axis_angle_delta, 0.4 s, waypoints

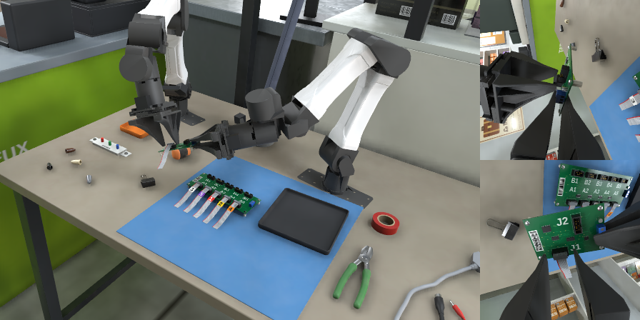R 369 -7 131, 11 43 -90, -42 84 34, 34. L 333 39 132, 64 -71 -29, 3 40 -91, 11. Camera 958 631 622, -69 -50 -52, -63 77 9

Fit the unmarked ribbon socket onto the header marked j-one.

right position: -1.3 -3.1 3.0; rotation: -0.09 -0.99 -0.08 0.6
left position: -0.7 3.1 0.0; rotation: 0.41 0.42 -0.81 2.5; gripper: 0.1
